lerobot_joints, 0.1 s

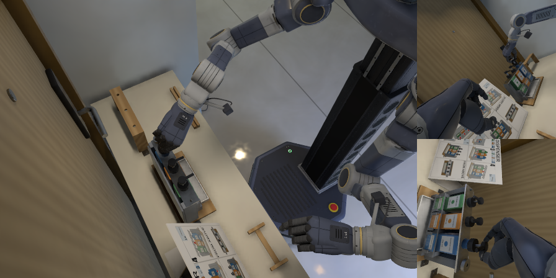R joints 31 53 -61 97 25 -73 -19, 603 -126 233, 47 -37 -81, 64 77 2, 8, tips 14 31 124, 15 63 125, 7 45 62, -10 43 56, -22 42 51. L joints 21 18 27 113 68 -103 -54, 439 263 252, 44 -37 -82, -62 53 -58, 26, tips 15 -18 125, 15 -76 125, 6 -43 74, -10 -40 66, -21 -39 60. Torso joints 627. Base. Camera 707 345 1058, -23 -44 -87, -87 49 -1
{"right_j1.pos": 30.9, "right_j2.pos": 52.8, "right_j3.pos": -60.8, "right_j4.pos": 97.0, "right_j5.pos": 24.7, "right_j6.pos": -73.4, "right_j7.pos": -18.6, "right_grip.pos": 9, "right_thumb_x.pos": 14.3, "right_thumb_y.pos": 30.8, "right_thumb_z.pos": 123.8, "right_index_x.pos": 15.2, "right_index_y.pos": 63.3, "right_index_z.pos": 125.0, "right_middle_x.pos": 6.5, "right_middle_y.pos": 44.7, "right_middle_z.pos": 62.5, "right_ring_x.pos": -10.1, "right_ring_y.pos": 43.5, "right_ring_z.pos": 55.6, "right_little_x.pos": -22.1, "right_little_y.pos": 42.1, "right_little_z.pos": 51.0, "left_j1.pos": 21.2, "left_j2.pos": 17.5, "left_j3.pos": 27.1, "left_j4.pos": 112.7, "left_j5.pos": 67.7, "left_j6.pos": -103.3, "left_j7.pos": -54.3, "left_grip.pos": 27, "left_thumb_x.pos": 15.0, "left_thumb_y.pos": -18.4, "left_thumb_z.pos": 124.6, "left_index_x.pos": 15.2, "left_index_y.pos": -75.6, "left_index_z.pos": 125.5, "left_middle_x.pos": 6.4, "left_middle_y.pos": -43.1, "left_middle_z.pos": 74.2, "left_ring_x.pos": -9.7, "left_ring_y.pos": -39.8, "left_ring_z.pos": 66.2, "left_little_x.pos": -21.3, "left_little_y.pos": -39.2, "left_little_z.pos": 59.9, "t1.pos": 627.3, "forward.pos": 0.0, "left.pos": 0.0, "turn_left.pos": 0.0}

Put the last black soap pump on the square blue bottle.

{"right_j1.pos": 31.0, "right_j2.pos": 52.3, "right_j3.pos": -61.1, "right_j4.pos": 96.9, "right_j5.pos": 24.2, "right_j6.pos": -73.0, "right_j7.pos": -18.7, "right_grip.pos": 0, "right_thumb_x.pos": 15.2, "right_thumb_y.pos": 42.1, "right_thumb_z.pos": 120.7, "right_index_x.pos": 17.1, "right_index_y.pos": 50.9, "right_index_z.pos": 121.3, "right_middle_x.pos": 6.5, "right_middle_y.pos": 44.7, "right_middle_z.pos": 62.4, "right_ring_x.pos": -10.2, "right_ring_y.pos": 43.7, "right_ring_z.pos": 55.4, "right_little_x.pos": -21.7, "right_little_y.pos": 42.1, "right_little_z.pos": 51.2, "left_j1.pos": 21.2, "left_j2.pos": 17.5, "left_j3.pos": 27.1, "left_j4.pos": 112.7, "left_j5.pos": 67.7, "left_j6.pos": -103.3, "left_j7.pos": -54.3, "left_grip.pos": 27, "left_thumb_x.pos": 15.1, "left_thumb_y.pos": -18.7, "left_thumb_z.pos": 124.6, "left_index_x.pos": 14.9, "left_index_y.pos": -75.2, "left_index_z.pos": 124.7, "left_middle_x.pos": 5.6, "left_middle_y.pos": -43.2, "left_middle_z.pos": 73.9, "left_ring_x.pos": -9.8, "left_ring_y.pos": -39.7, "left_ring_z.pos": 66.2, "left_little_x.pos": -20.9, "left_little_y.pos": -38.5, "left_little_z.pos": 59.4, "t1.pos": 627.3, "forward.pos": 0.0, "left.pos": 0.1, "turn_left.pos": 0.0}
